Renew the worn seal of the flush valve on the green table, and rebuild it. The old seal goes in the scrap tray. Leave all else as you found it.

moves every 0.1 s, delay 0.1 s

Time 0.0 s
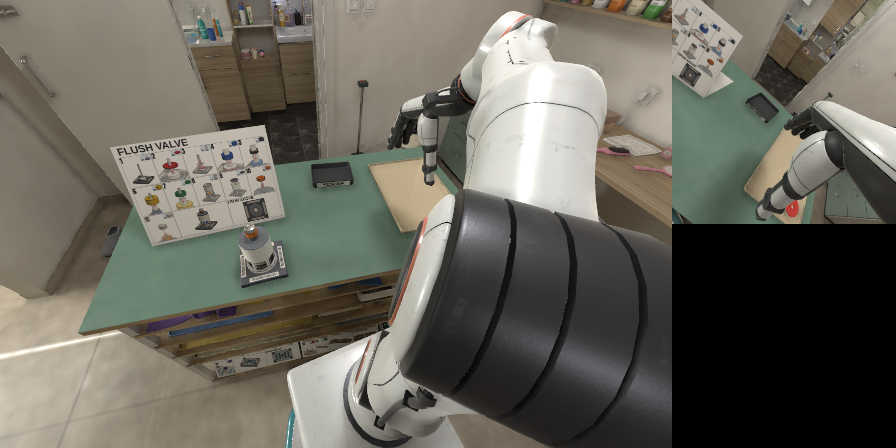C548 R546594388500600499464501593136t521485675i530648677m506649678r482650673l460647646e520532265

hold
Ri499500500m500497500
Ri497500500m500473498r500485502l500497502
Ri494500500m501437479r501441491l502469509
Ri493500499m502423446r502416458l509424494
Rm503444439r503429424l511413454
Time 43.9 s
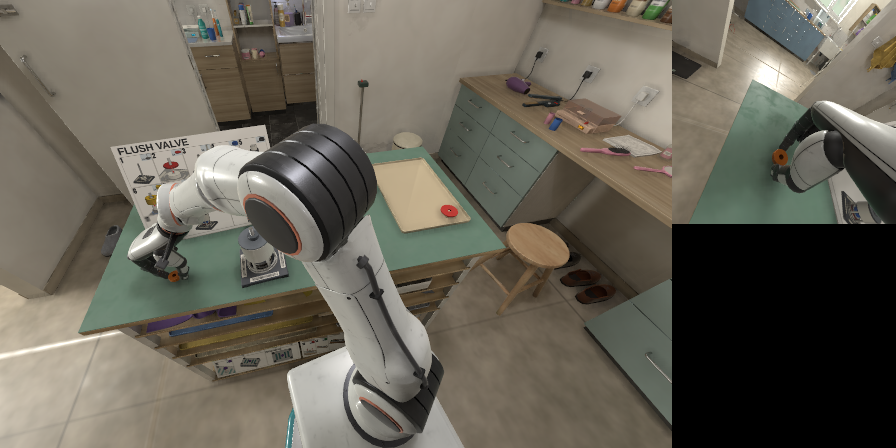C548 R387657343500600500400500506015t521542677i522592678m509564589r485561580l469560572e493540295

R502487499t500493500i500506500m500498506r500499502l501497503
R502482500i500505500m500499508r500497509l500498504
R509474502m500499508r500499507l501497508
R518467503m499500509r500499504l501499505
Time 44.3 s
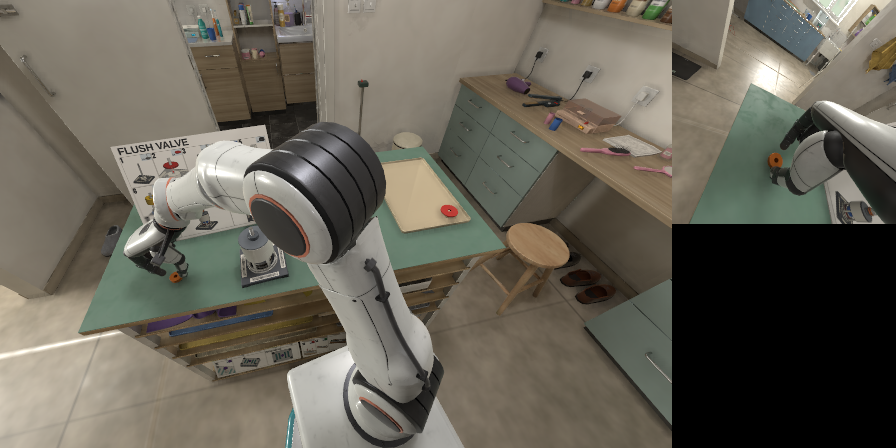C548 R387652343500600500400500506022t521536677i522598678m509562594r486559583l469558575e496538294

R528463505m500500503r500500503
R536464507m500500503r500500503l501500502
R541465509i499499500m500500503r500500503l500500502
R544468509r500500503l500500502
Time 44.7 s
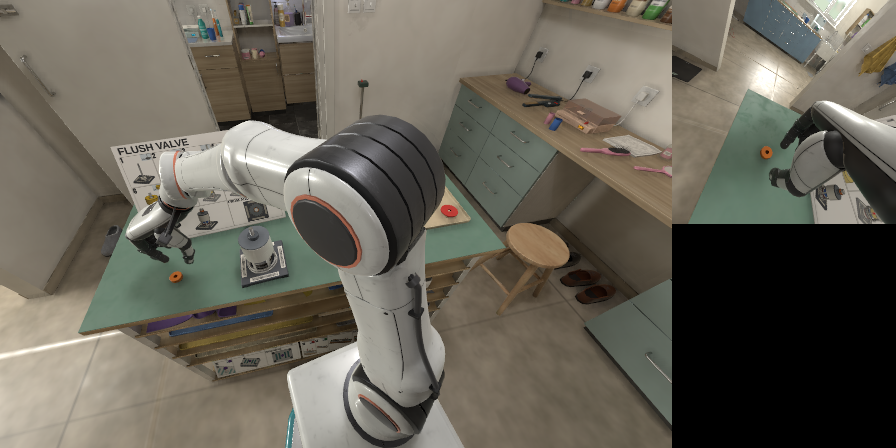C548 R398637345499600501400499506024t521535677i522599678m509562600r486558589l469556580e507534288

R544470509m500500503r500500503l500500502
R545471509499500499500m500500503l501500502
R546472510r500499502
R546474510l501499501
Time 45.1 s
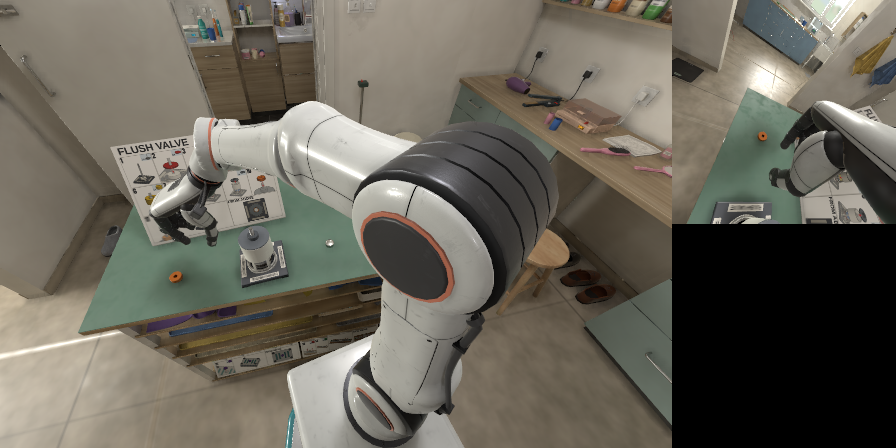C548 R417624349498600501400498506024t521535677i521599678m509562604r486558592l469556583e519531279

R547475510
R547478510
R541487509
R533496507
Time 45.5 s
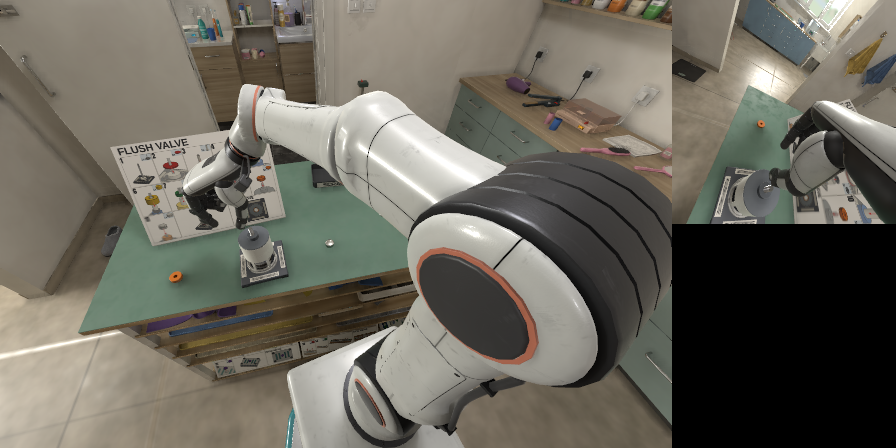C548 R436613354498600501400498506024t521535677i521599678m509562605r486557594l470555584e526531270

R521504504
R509507502500499499500
R503506501
hold
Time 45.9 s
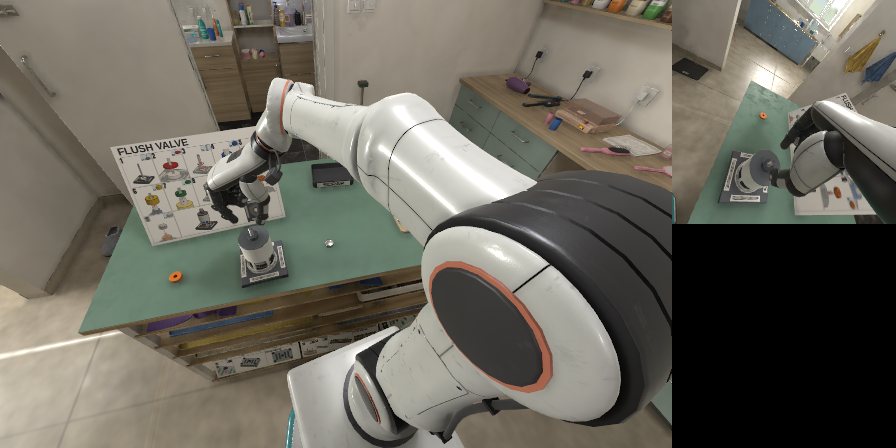C548 R446613356498600500400498506024t521535677i521599678m509562605r486557594l470555584e527531268

hold
hold
hold
hold
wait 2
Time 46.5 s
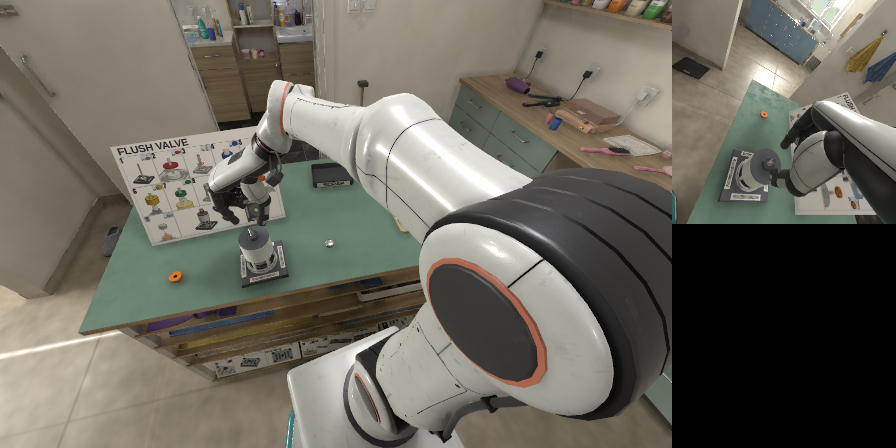C548 R446614356499600500400499506024t521535677i521599678m509562605r486557594l470555584e527531268

hold
R501510500t500502500i500497500
R500521500t501507499i501492499m500500498r500500498l500500499
R500525500t500503499i500497499m499500500r501500500l501500500
R501522500t500499500i500501500r500500501l500500501
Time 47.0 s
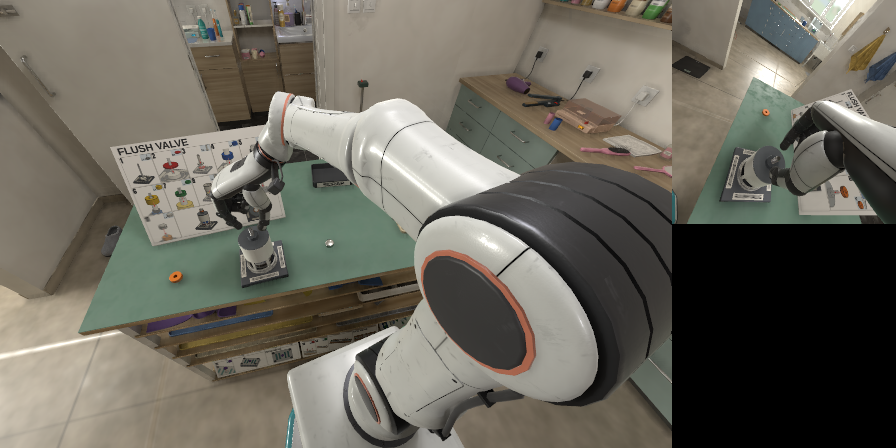C548 R446620356499600500400499505018t521538676i522594678m509562604r486557593l470555584e526531270

R501516500t500497501m500500501r500500501
R501510500
R501504500
R501502500
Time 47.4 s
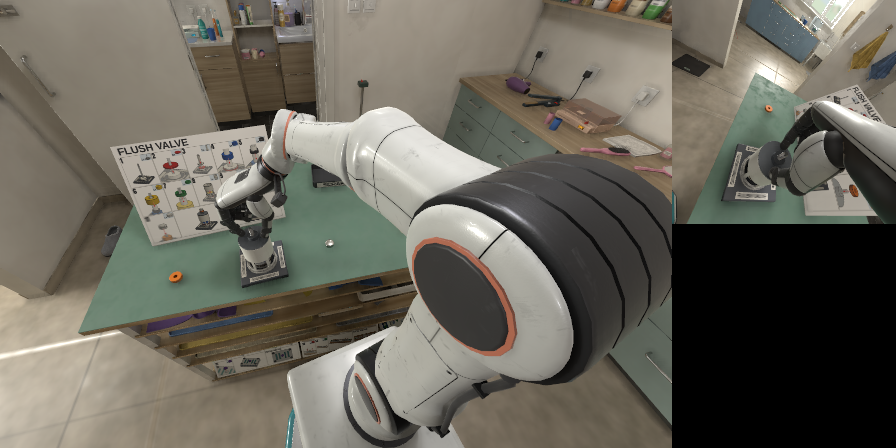C548 R446626356499600500400499506021t521537677i522596678m509562605r486557594l469555585e525531272

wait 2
R501501499t500504500i500497500
R501500499t500506500i500495500
hold
R500500500t500506500i500495500
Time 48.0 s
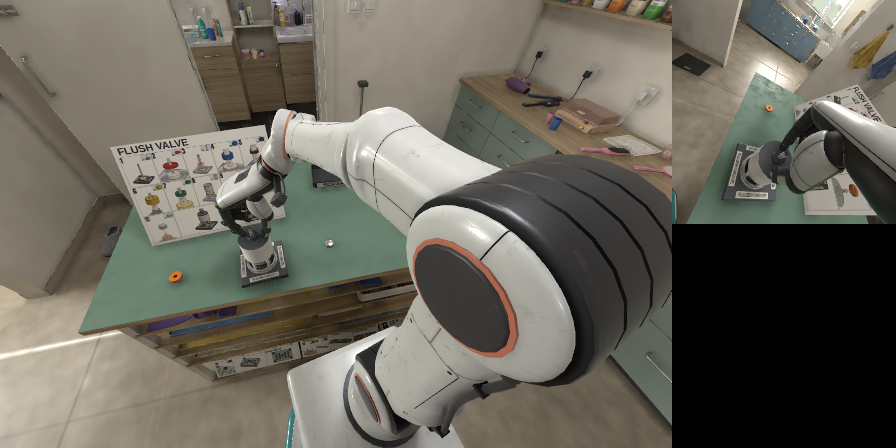C548 R446626356499600500400499505016t522540677i522593678m509561605r486557594l469555585e525531271

Rt500505500i500495500
Rt500505500i500495500
Rt499505500i499500500
Rt500502499i500497499
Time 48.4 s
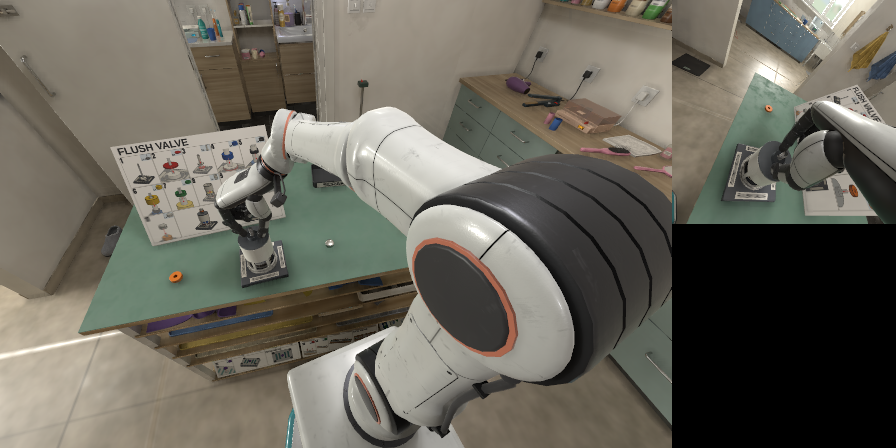C548 R446626356499600500400499505010t522544677i522590679m509561605r486557594l469555585e525531271

Rt500505498i501493498m500500499r500500499l501500499
Rt501508497i502489497m500500496r500500496l501501496
Rt501510497i502488497m500499495
Rm500500495r500500496l501501496
R501498500m500500495r500500496l501501496
Rm500500495r500500496
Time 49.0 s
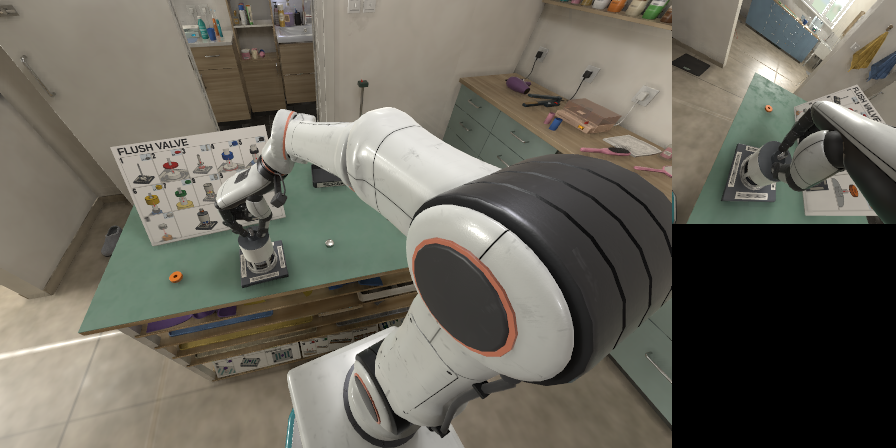C548 R446626356499600500400499506008t522545676i522588678m509561600r486557590l470556581e525531271

R501496500m500500496r500501496l500501497
R501493499m500500496r500501496l500501497
R501490499m500500496r500501496l500501497
R501487500m500500496r499501496l500501497
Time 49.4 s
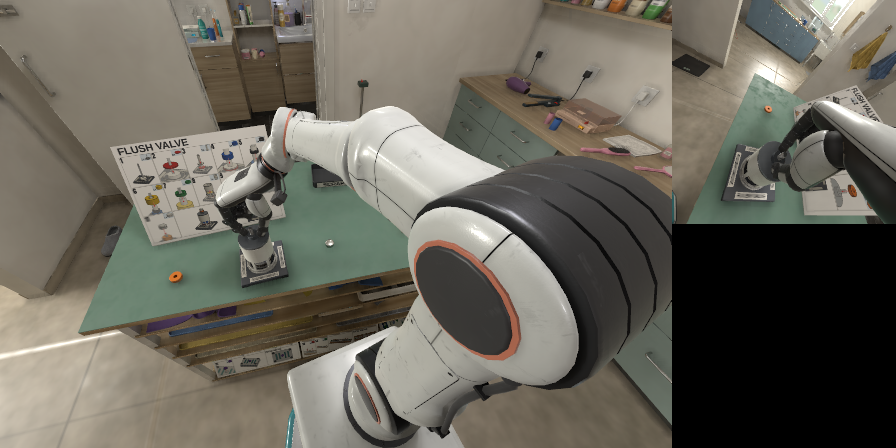C548 R446625356499600500400499506008t522545676i522588678m509562595r486558585l470558576e526531271

R501483500m500501496r499501497l500501497
R501475500
R498469499m500502498r500502498
R487470498
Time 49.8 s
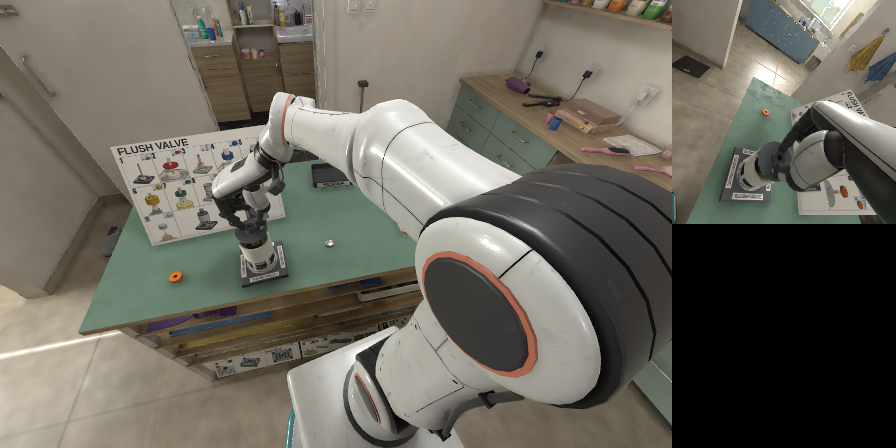C548 R446617356498600500400498506009t522545676i522588678m510563590r486559581l469559573e527531269

R474479497
R465503496
R462525495
R462537495
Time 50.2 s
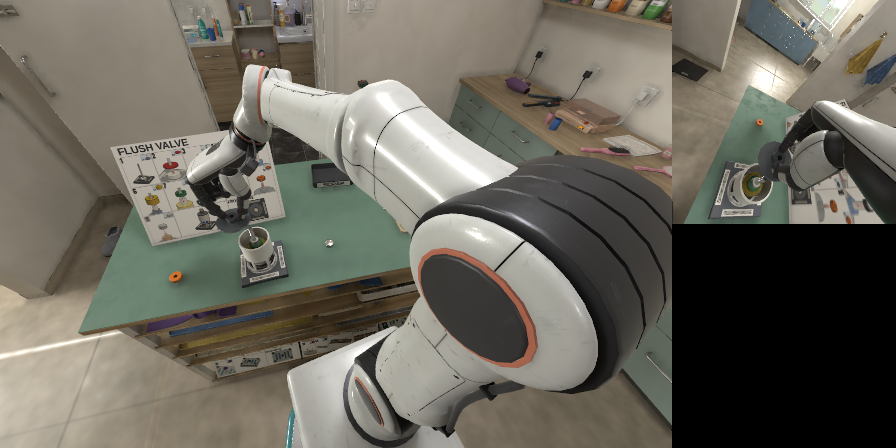C548 R436609355499600500400499506009t522545676i522588678m510564589r486560580l469559572e525531272

R464540496
R467543496
R470545496
R474547497
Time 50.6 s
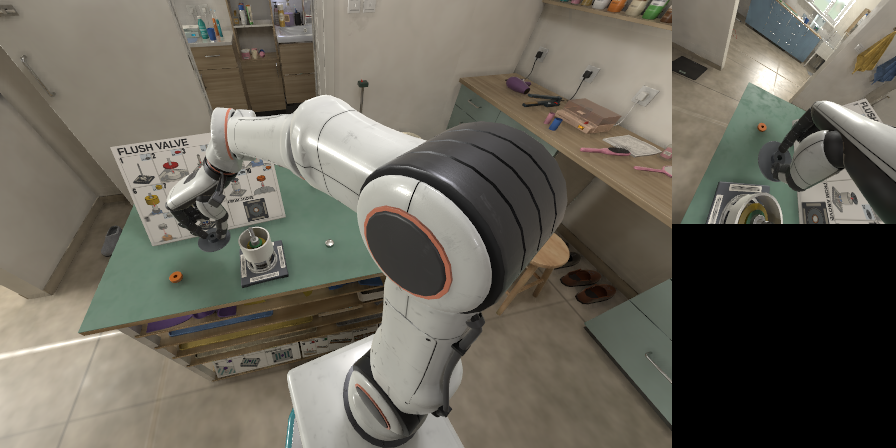C548 R420627353500600500400500505009t522545676i522588678m510564589r486560580l469559572e517532282

R479548497
R487544498
R494536499
R499526499
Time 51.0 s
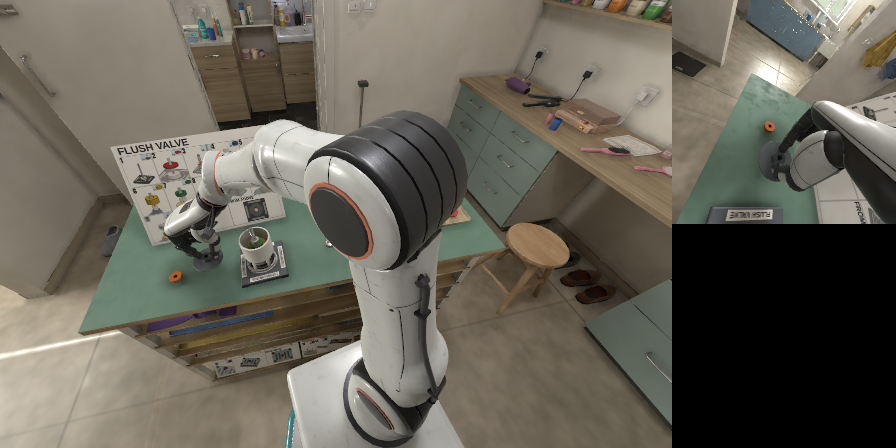C548 R410647352500600500400500505009t522545676i522588678m510564589r486560580l469559572e508534290

R501518499
R502509500
R502505500
hold
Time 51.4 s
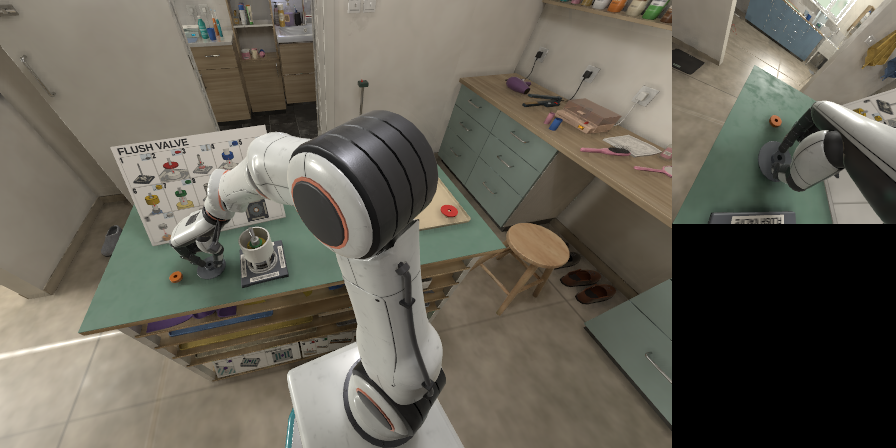C548 R409656352499600500400499505009t522545676i522588678m510564589r486560580l469559572e505536293

hold
hold
Rt501505499i500495499
Rt500501500i500499500
Rt500499500i500501500
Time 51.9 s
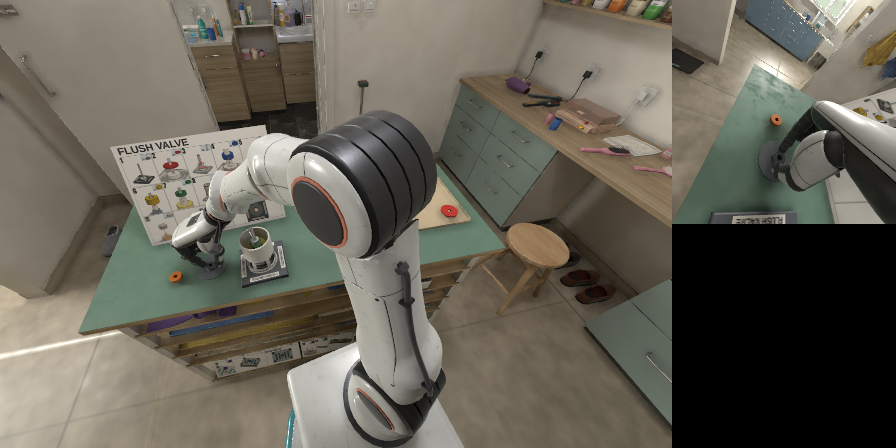C548 R409656352499600500400499505010t522545676i522588678m510564589r486560580l469559572e505536293

R501497499t500498500i500501500
R501489499t500498500i500502500
R502479500t500497500i500503500
R502466500499500500500t500492500i500508500m500499506r500500504l500500503
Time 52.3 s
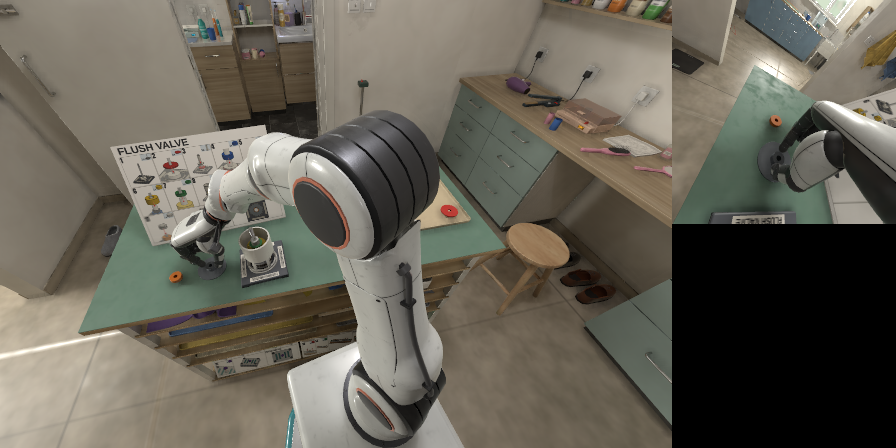C548 R409655352499600500400499505013t522543677i522590679m510564589r486560580l469559572e505535293

R502456500t500487500i500513500r500498505l500498504
R503448500498500500500t500483500i499516500m499498511r500496506l501497508
R505445500t500482500i499517500m499499510r500498508l501498507
R506444501498500499500t500482500i500517499
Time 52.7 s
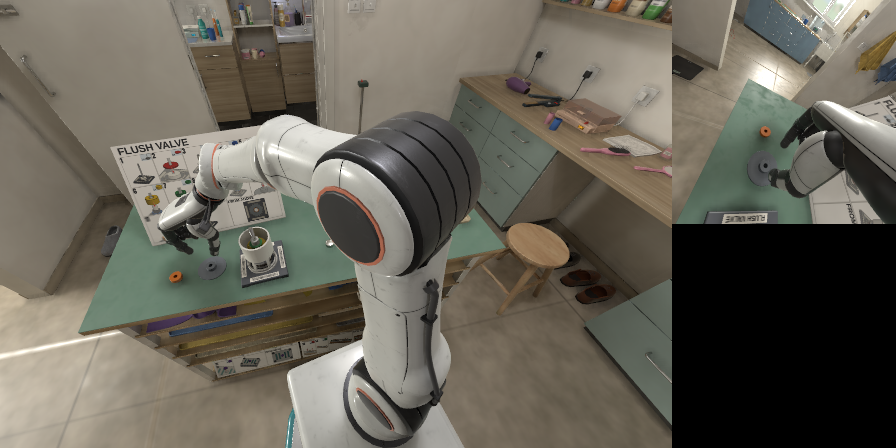C548 R409637352498600499400498506031t521530677i522604679m509562596r486558585l469557577e511533287

R506445501498500499500t500482500i500518499m500500505r500501505
R508445501498500500500t500486500i500514500r500500503l500500502
R510445501498500500500r500500503
R513445501498500499500
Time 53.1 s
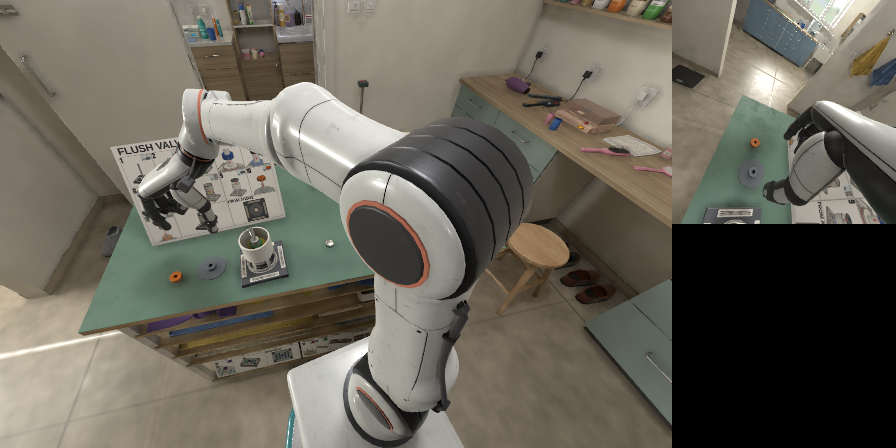C548 R412613352498600497400498506064t521508677i521626678m509562605r486557592l469556582e516532282

R515446502498500499500l501499501
R518447503498500499500l501499501
R522448503498500499500
R528451503498500500500
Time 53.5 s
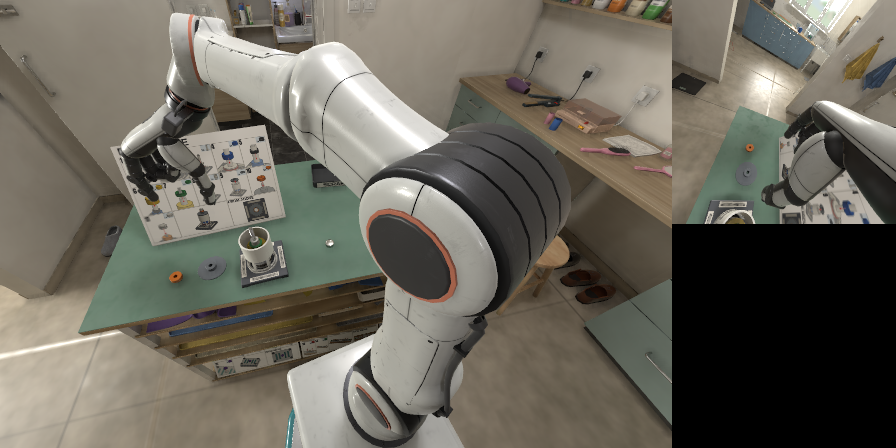C548 R418589353498600495400498506069t521505677i521629678m509562605r486557594l470556584e519531280

R532456503498499500500
R540467505498499499500
R544484505497500499500
R538512505
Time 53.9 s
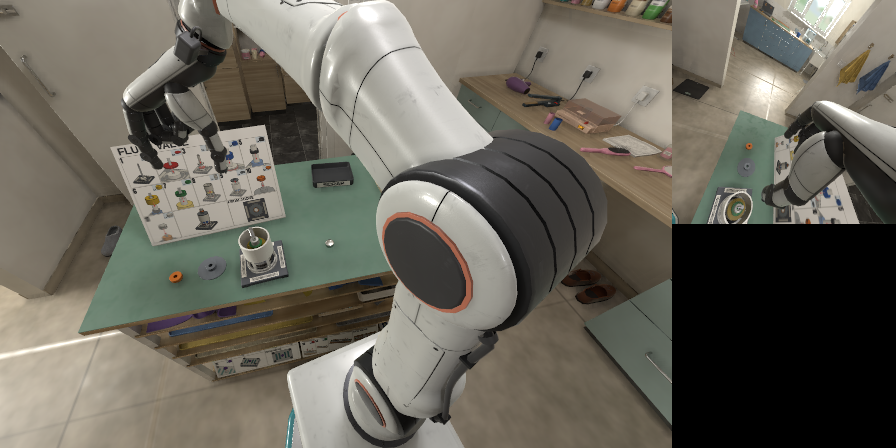C548 R431571354497600493400497506069t521505677i521628678m509562605r486557594l470555584e522531277

R528537504498500498500
R518552503498499498500
R512555502498499499500
R507555501498500499500
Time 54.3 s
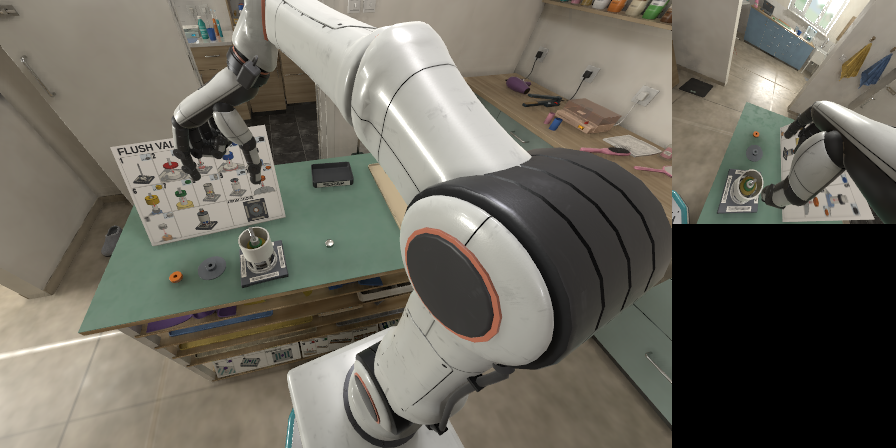C548 R444583356497600491400498506069t521505677i521628678m509562605r486557594l470555584e525531273

R505551501
R503545501499500500500
R502536500499500500500
R501523500499500500500
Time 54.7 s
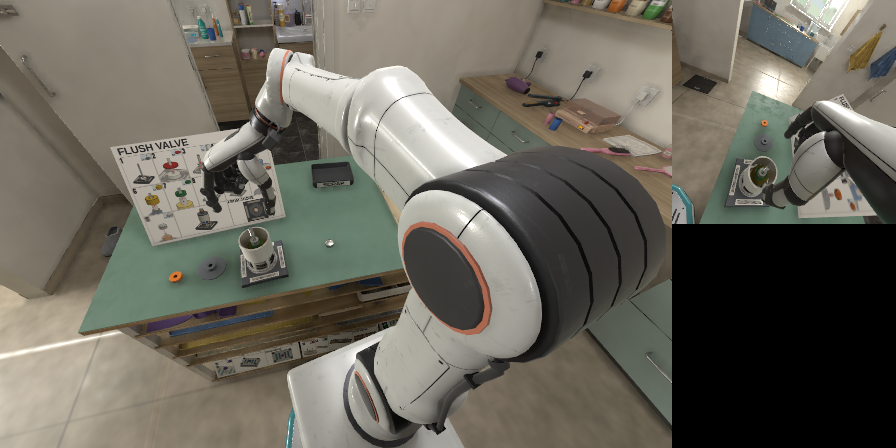C548 R446606356498599487400498506069t521505677i521628678m509562605r486557594l470555584e524531274

R501513500
R501506500
hold
hold
